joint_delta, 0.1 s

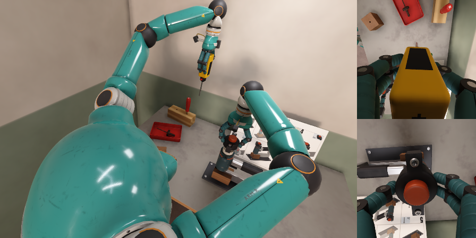R joints 111 23 -70 72 99 -97 -55, 471 71 262, -2 0 -100, -62 78 1, 53, tips 0 -37 145, 12 33 146, -12 33 147. L joints 138 78 -100 75 -62 110 58, 467 360 463, -1 1 -100, 83 55 0, 36, tips 0 28 145, 12 -25 146, -12 -25 147. Torso joints 466. Base. Camera 26 -300 754, 35 71 -61, 92 -38 8

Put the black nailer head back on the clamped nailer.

R489490493489484514494486t500525494i500480495m500480496 L501499500499501501500485t500475491i500518494m500519494 B500500500
